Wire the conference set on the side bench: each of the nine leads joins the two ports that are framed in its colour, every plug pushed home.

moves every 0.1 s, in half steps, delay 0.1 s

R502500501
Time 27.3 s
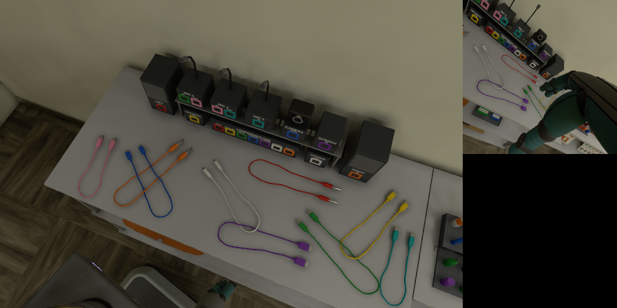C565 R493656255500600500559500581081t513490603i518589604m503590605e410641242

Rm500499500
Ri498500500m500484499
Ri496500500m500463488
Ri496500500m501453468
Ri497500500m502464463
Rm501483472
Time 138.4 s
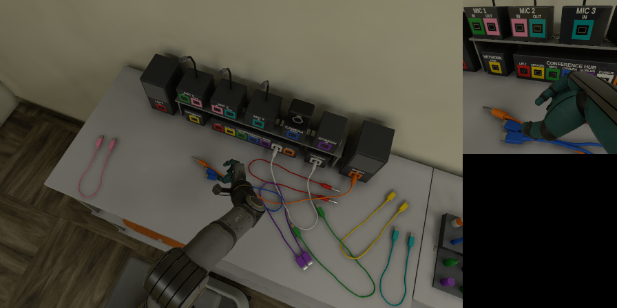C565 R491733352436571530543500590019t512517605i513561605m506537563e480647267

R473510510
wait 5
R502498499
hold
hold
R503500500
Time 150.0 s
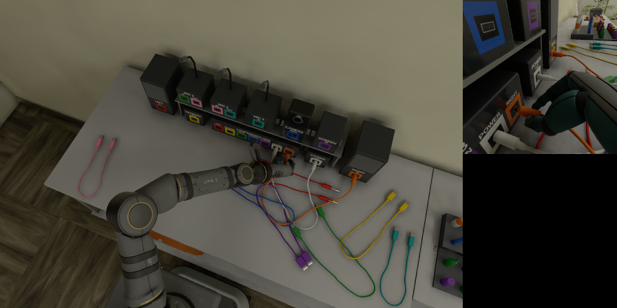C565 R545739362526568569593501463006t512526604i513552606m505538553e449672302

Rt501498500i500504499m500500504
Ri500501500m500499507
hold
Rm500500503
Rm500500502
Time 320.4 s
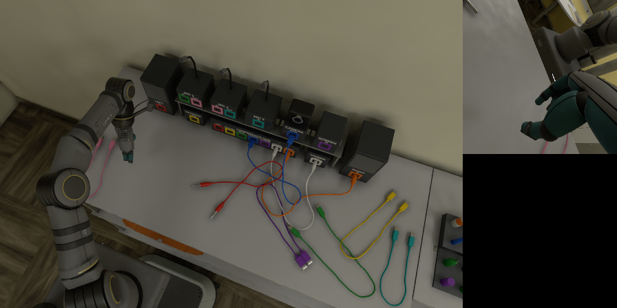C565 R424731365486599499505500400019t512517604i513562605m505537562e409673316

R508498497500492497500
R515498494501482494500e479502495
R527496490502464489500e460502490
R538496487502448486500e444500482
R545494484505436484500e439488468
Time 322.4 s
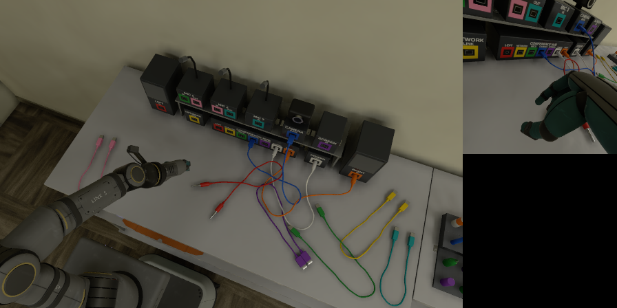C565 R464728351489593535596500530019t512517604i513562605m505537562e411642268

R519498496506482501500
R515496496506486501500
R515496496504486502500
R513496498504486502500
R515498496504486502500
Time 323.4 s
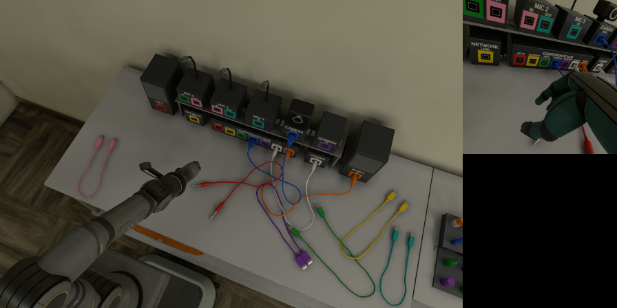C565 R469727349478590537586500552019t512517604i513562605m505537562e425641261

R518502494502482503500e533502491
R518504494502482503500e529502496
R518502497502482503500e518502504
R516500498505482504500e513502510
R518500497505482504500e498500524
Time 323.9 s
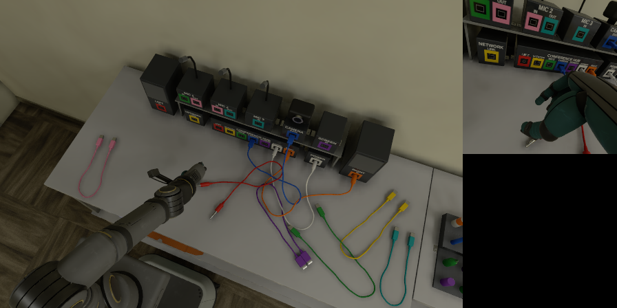C565 R472727348470588536578501563019t512517604i513562605m505537562e431641260

R519500496505480504500
R525496494505472504500e454506599
R534494495508464507500e457520637
R541494495509456508500e487538647
R547498493510446513500e536556640
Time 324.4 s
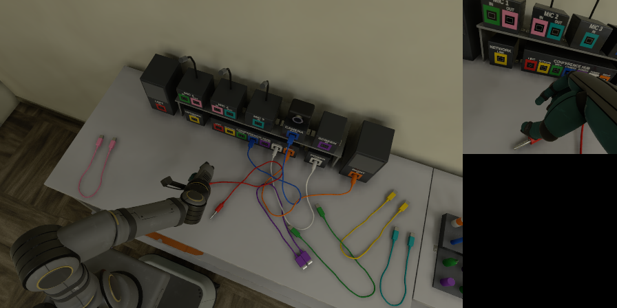C565 R478726346459586532561500579019t512517604i513562605m505537562e425644282

R553502488510436517500e581572622
R556510486508430521500e611586602
R556520486507430522500e626598576
R554532485504432522500
R549540489503436520500
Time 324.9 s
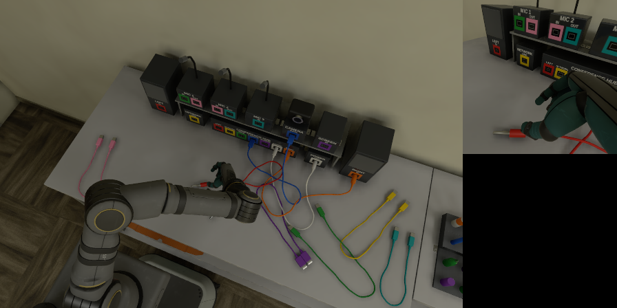C565 R489729343437577508513500599019t512517604i513562605m505537562e447663304

R539538489500448517500e600586503
R527530493500464513500e573560488
R515514496500480507500e542530486
R506506498
hold
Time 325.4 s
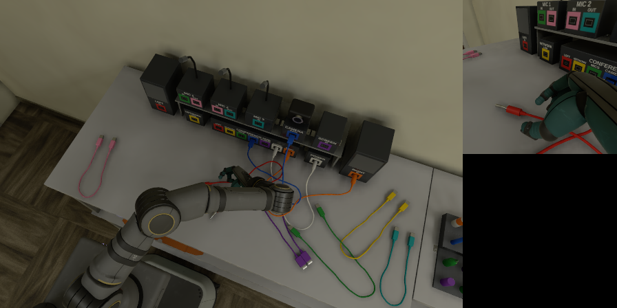C565 R495734341430570490486500599019t512517604i513562605m505537562e462676303

hold
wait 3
R500498503
hold
hold
hold
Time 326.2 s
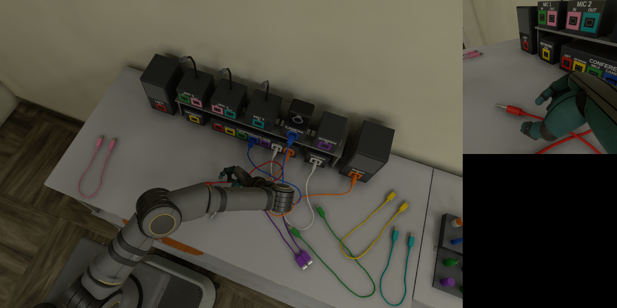C565 R495734341430571490486500599019t512517604i513562605m505537562e462676303

R485508506t500503500i500499500
R468516511t500502500e486482498
R446528518500498500500t500507499i500495499m500500499
R438536521500496500500t500502500i500496500m500499500
R449540518t500504500i500497500
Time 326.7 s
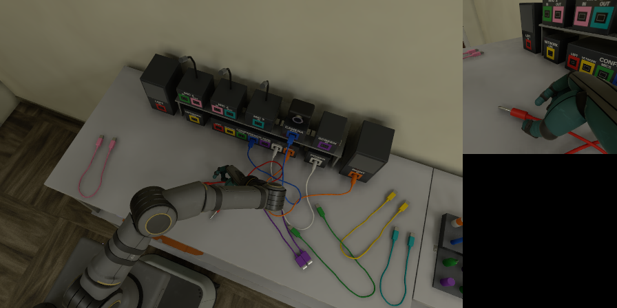C565 R487739344430571490485500599013t513522604i513558605m505537562e459673304

R470540510t500499501i500501501m500500501
R488530504t500502500i500499500
R496520501t500499500i500499500
Rt500499500i500499500
hold
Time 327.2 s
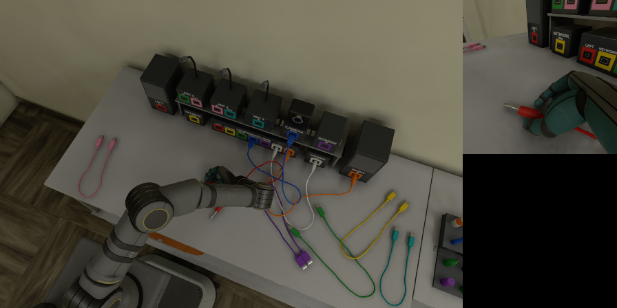C565 R483745345430571489485500599012t513522604i513558605m505537563e458674306

hold
Rt500505500i500495500
hold
Ri500495500
Rt499505500i500495500
Ri500495500
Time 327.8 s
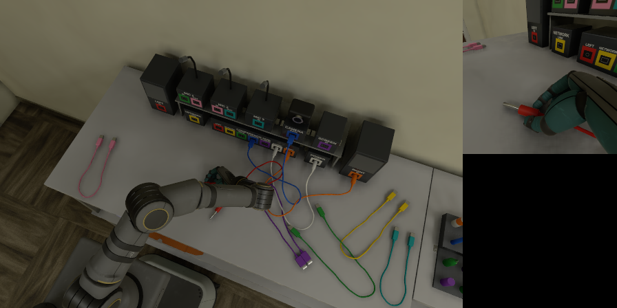C565 R483745345430571489485500599005t513527605i513552606m505537563e458674306

Rt499504500i500495500
Rt500503499i501496499m500500499
Rt501509497i502491497m500500497
Rt501512495i502489495
Rt501508497i501494497m500500497
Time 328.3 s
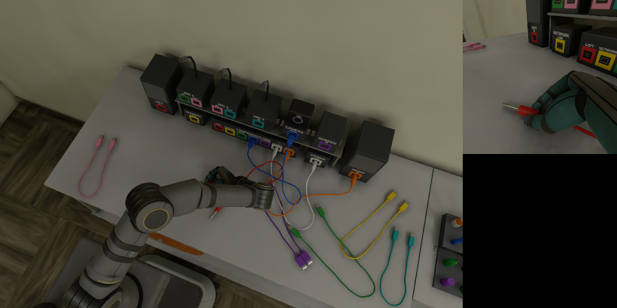C565 R483745345430571489485500599002t513528604i514550605m505537561e458674306

Rt500505498i500495498m500500497
hold
Rm500500497
hold
hold
R500492500t501510497i501491497m500500498
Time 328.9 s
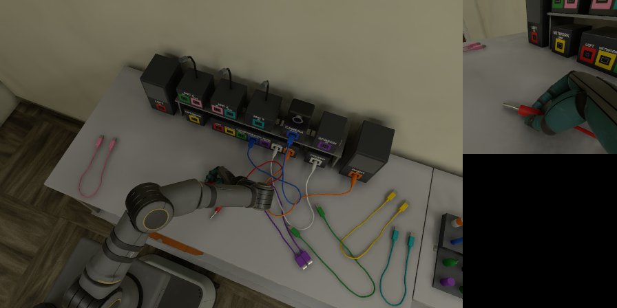C565 R483745345430571489485500599003t513528604i513550605m506537557e458674306

R500482500t501514496i502487496
R498458501500504500500i502487495m500500498
R497436502500510500500m500501498
R491410504500526500500t502513495i502487495
R482392509500542500500t502514495
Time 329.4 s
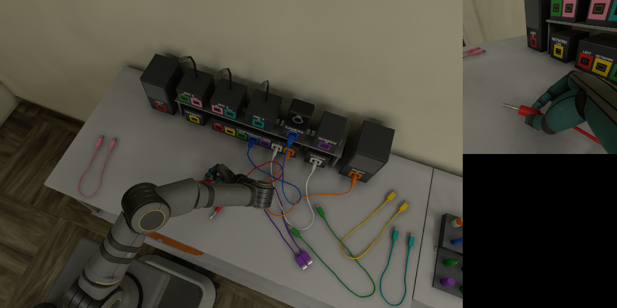C565 R483737346430571492489500599002t513528604i513549605m506538554e454667303

R470382517500558497500e409396438
R459382525500566497500
R447388532500572500500t503517494i503484494m500500499
R437398539501572502500t503520492i504482492
R424418549500572500500t503523490i504479490
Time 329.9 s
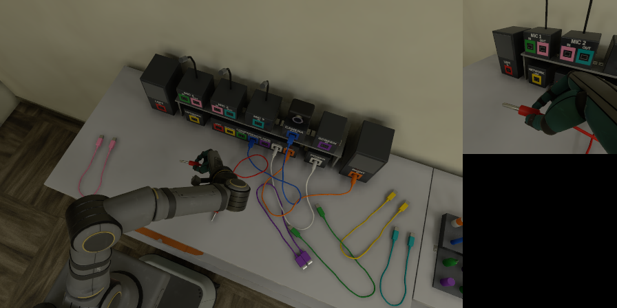C565 R474712352435572524535500594002t513529604i513549605m506538553e432645281

R417440556500572500500t504525488i505476488
R418466558500566500500t504528486i506474486
R426486555500560497500t504529486i506472485
R435500550500552497500
R451504539502540499500
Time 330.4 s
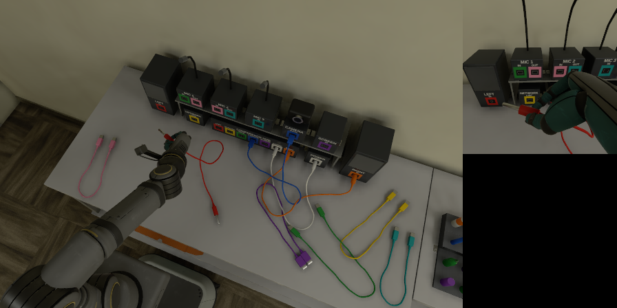C565 R457703365455573552576501565001t513530604i513549605m506538553e426641257

R466506528503528500500
R477508519503520500500t503521490i504479490
R479512518502516499500t502514495i502486495m500500499
R478508517503516500500t502513495i502487495
R476512518501516502500
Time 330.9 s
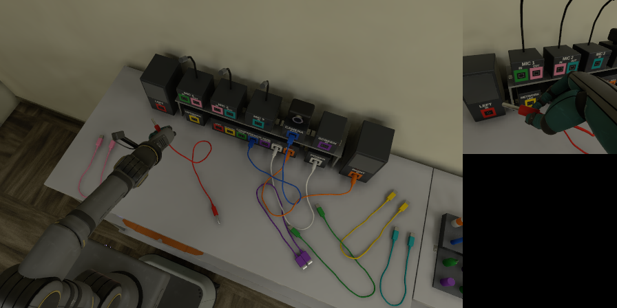C565 R450704370467572561588499548002t513529604i513550605m506538552e418641261

R478512517501516502500m500500501
R478516517498516501500
R474524519498522501500
R466542525498532501500
R460564530497542500500e359570572
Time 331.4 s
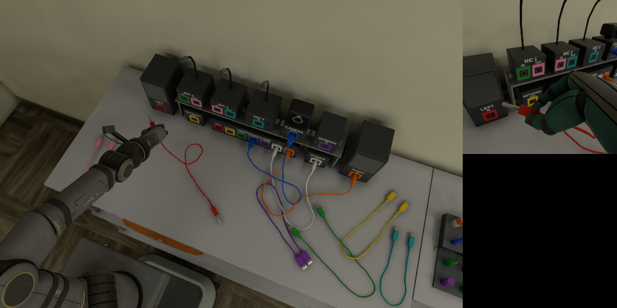C565 R445707374476571566594499535002t513529604i513550605m506538553e400645269

R456582535497550500500e348606578
R455596541498560501500e349646582
R458604551498568501500t502516494i503484493e370678586
R464604566498570501500t503519493i504481492e414684596
R475592573498564501500t503522491i504478490e468656598
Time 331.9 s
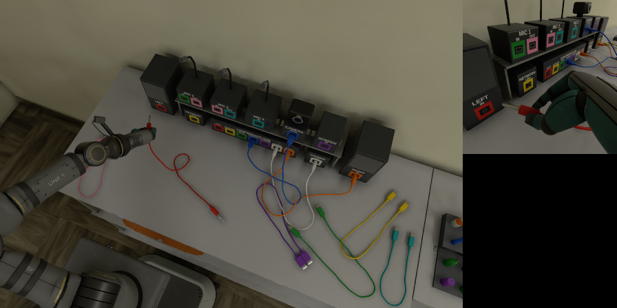C565 R436726384506572569600500491002t513529604i513550605m506538553e370677288

R488572574500550500500t503525489i505476488e512606593
R498548561500532500500t504527487i506473486e533554575
R505524544t504528486i506472485e533518551
R506508525t503526487i505474486e521500525
Rt502519492i503481491m500500499
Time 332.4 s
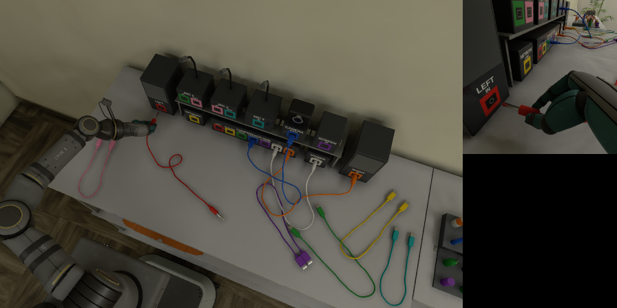C565 R435740397526573563593499462001t513530604i513549605m506538553e374691303

R502498503t501512496i502487495
Rt502512496
Rt504512496
Rm500500501
hold
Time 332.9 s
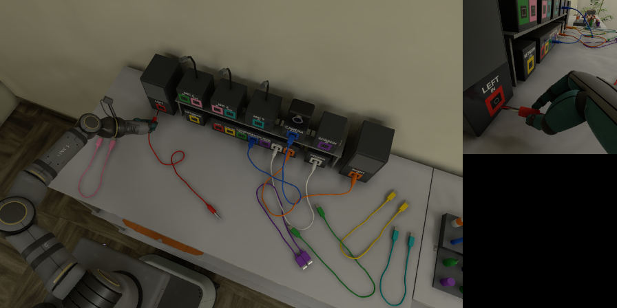C565 R435740398526573564593500463002t513529604i513549605m506538552e375690304

hold
R503498500500502500500
R503498500500504500500
R502498503500510500500
R501498504502514499500e511506514
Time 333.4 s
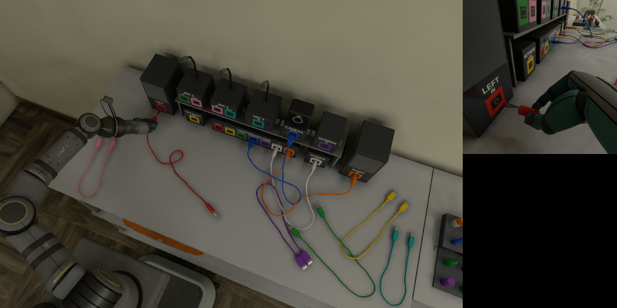C565 R435739398527573563592500461002t514529604i513549605m506538553e375691304

R499498506502516499500
R501496504502514499500
R502498506
R505498506500504500500
R506500508
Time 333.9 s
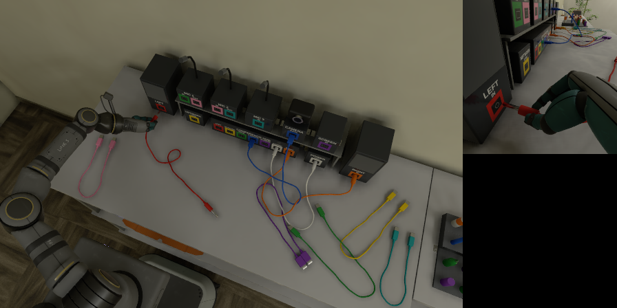C565 R435739400534572561588499453002t514529604i513549605m506538553e377693307

R506500508
R506500508
R505498506
R503498508
Rt502515495i503486495
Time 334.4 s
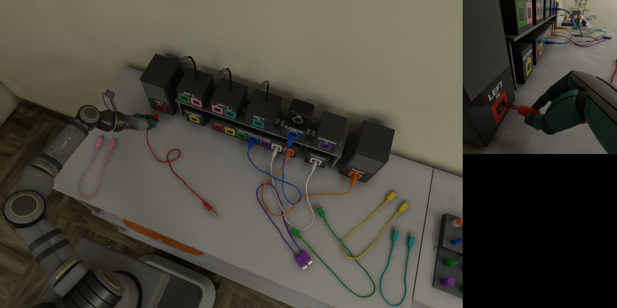C565 R436739401534572561588499452002t514529604i513549605m506538553e379693309

R504500505t502518493i503483493
Rt503521491i504480491
Rt504523490i504477489
Rt504526488i505475487
Rt505528486i506472485
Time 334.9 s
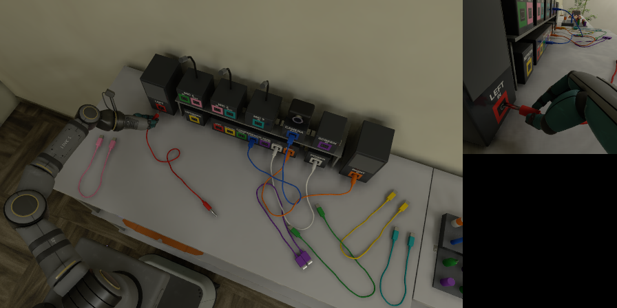C565 R436739401534572561588499452001t513530604i513549605m506538553e379693309

R503500500
R499500496
R498500494
R495500496
R494500502
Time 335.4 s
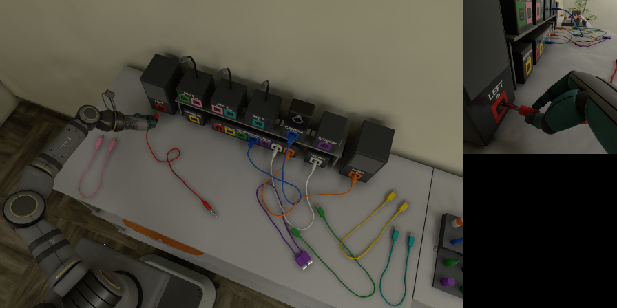C565 R435739401534572561588499452001t514530604i513549605m506538553e378693308

R499500506
R503500508
R504498509
hold
hold
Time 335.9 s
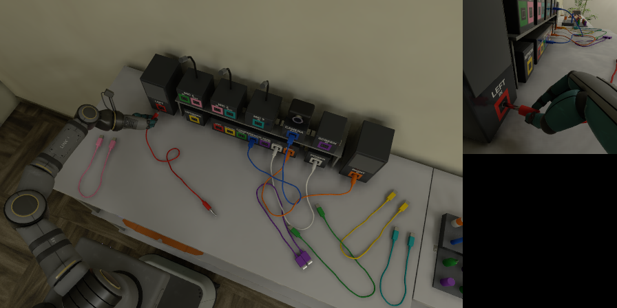C565 R435739402534572561588499452001t514530604i513549605m506538553e379694309

R503500500
hold
hold
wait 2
R503498498
hold
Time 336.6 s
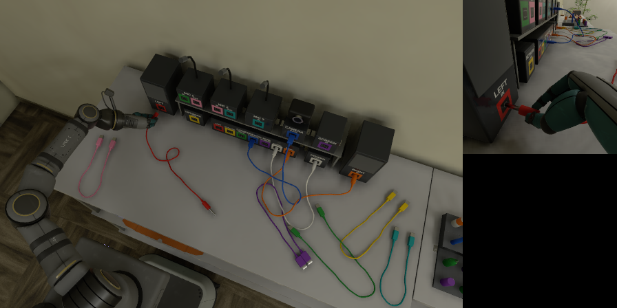C565 R435739403534572561588499452001t514530604i513549605m506538553e379694309

hold
hold
hold
R504500499
R508500497502492499500t503527487i505474486
R512500496502484499500e490480483
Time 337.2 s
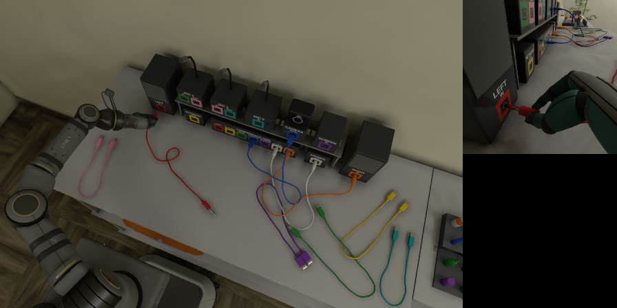C565 R435739402533572561589499454001t513530604i513549605m506538553e379694309

R512498499502484499500t503525488i505475487
R509500506
R507500512
R507500512
R507498512t504524489i505476488
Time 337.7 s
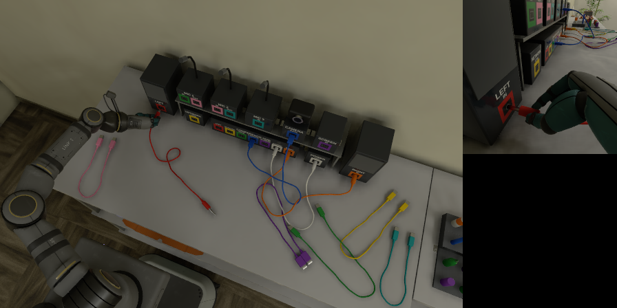C565 R437739404529571564592499460001t513530604i513549605m506538553e379692308

R507498512
R509500516
R509502516
hold
hold
